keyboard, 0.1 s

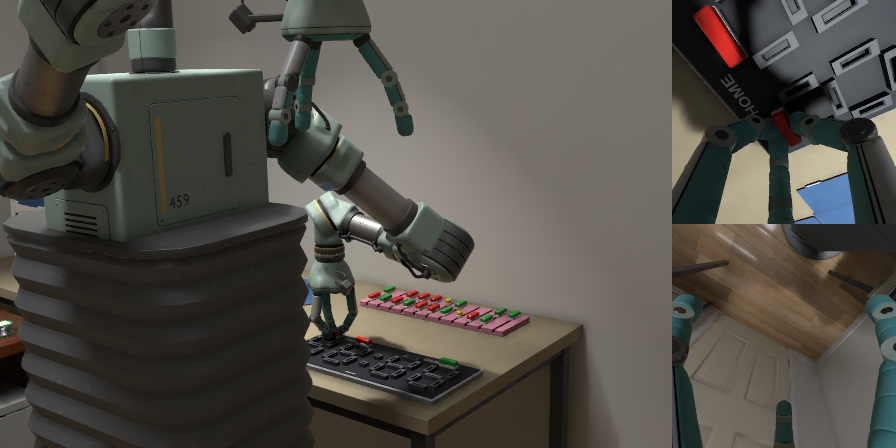R -11 83 912, 0 100 0, 61 0 79, 142, tips 0 -82 147, 71 41 147, -71 41 147. L -25 557 1601, 0 100 0, -65 0 -76, 5, tips 0 13 144, 4 -8 143, -5 -9 142. Base. Camera 590, -1 21 98, 100 3 0

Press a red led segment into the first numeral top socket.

L> z36
